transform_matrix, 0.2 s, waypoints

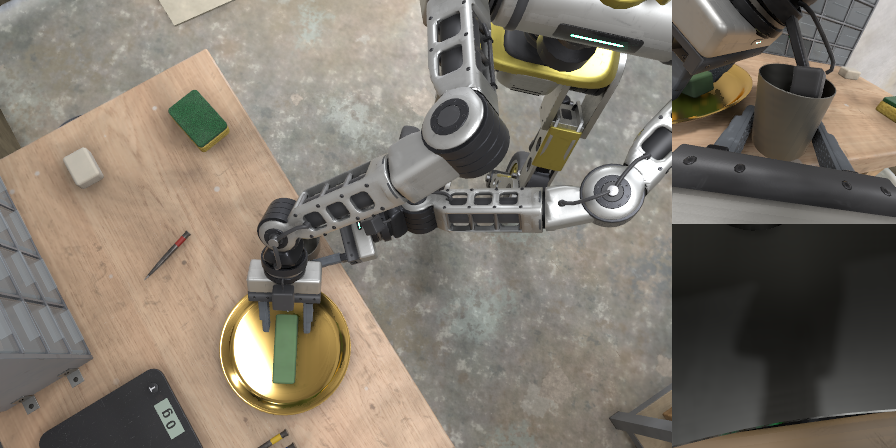R 586 -346 22, 61 12 -78, -20 98 0, 56. L 450 -357 19, 45 -88 -18, -89 -46 0, 67. Camera 622 -261 1016, -22 -4 -98, -23 97 1
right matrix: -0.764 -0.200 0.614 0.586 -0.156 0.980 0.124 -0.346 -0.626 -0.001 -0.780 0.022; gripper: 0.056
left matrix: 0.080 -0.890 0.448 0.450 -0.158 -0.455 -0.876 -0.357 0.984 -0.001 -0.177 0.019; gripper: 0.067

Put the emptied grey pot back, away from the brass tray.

right matrix: -0.763 -0.199 0.614 0.582 -0.156 0.980 0.124 -0.347 -0.627 -0.001 -0.779 0.034
left matrix: 0.081 -0.890 0.448 0.450 -0.159 -0.456 -0.876 -0.357 0.984 -0.001 -0.178 0.019; gripper: 0.061
